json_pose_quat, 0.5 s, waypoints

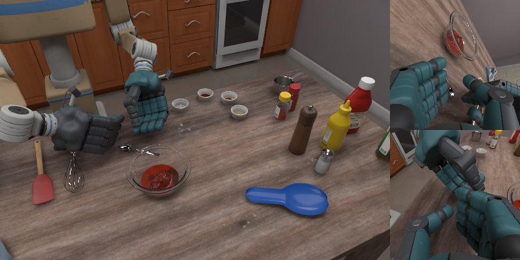R 490 108 86, -26 80 -54, 95 31 -1, 5, tips 0 -17 180, 43 14 183, 14 14 183, -14 14 183, -43 14 183. L 506 207 83, 81 -31 -50, 25 -59 77, 33, tips 0 31 181, 43 -28 183, 14 -28 183, -14 -28 183, -43 -28 183. Camera 1220 77 677, -69 30 -66, 40 92 0
{"right": {"position": [0.490, 0.108, 0.086], "rotation": [0.391, -0.518, -0.707, -0.282], "gripper": 0.005, "thumb": [0.000, -0.017, 0.180], "index": [0.043, 0.014, 0.183], "middle": [0.014, 0.014, 0.183], "ring": [-0.014, 0.014, 0.183], "little": [-0.043, 0.014, 0.183]}, "left": {"position": [0.506, 0.207, 0.083], "rotation": [0.333, 0.810, 0.307, 0.372], "gripper": 0.033, "thumb": [0.000, 0.031, 0.181], "index": [0.043, -0.028, 0.183], "middle": [0.014, -0.028, 0.183], "ring": [-0.014, -0.028, 0.183], "little": [-0.043, -0.028, 0.183]}}

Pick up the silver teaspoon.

{"right": {"position": [0.488, 0.113, 0.083], "rotation": [0.390, -0.518, -0.707, -0.282]}, "left": {"position": [0.505, 0.211, 0.079], "rotation": [0.336, 0.801, 0.326, 0.374], "gripper": 0.030, "thumb": [0.000, 0.028, 0.181], "index": [0.043, -0.026, 0.183], "middle": [0.014, -0.026, 0.183], "ring": [-0.014, -0.026, 0.183], "little": [-0.043, -0.026, 0.183]}}
